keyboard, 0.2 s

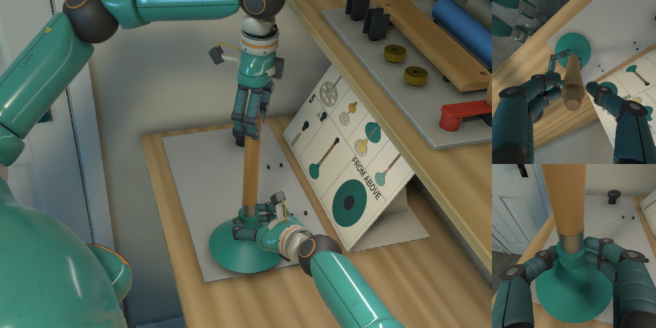R 39 844 871, -46 41 79, 87 0 50, 31, tips 0 -27 145, 12 21 146, -12 20 146. L 37 620 876, 0 100 1, 39 -1 92, 34, tips 0 26 145, 12 -26 146, -12 -25 146. Base. Camera 944, 2 63 77, 100 -3 0

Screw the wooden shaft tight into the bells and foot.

R> x15 L> q24 index 0 1 0 middle 0 -1 0
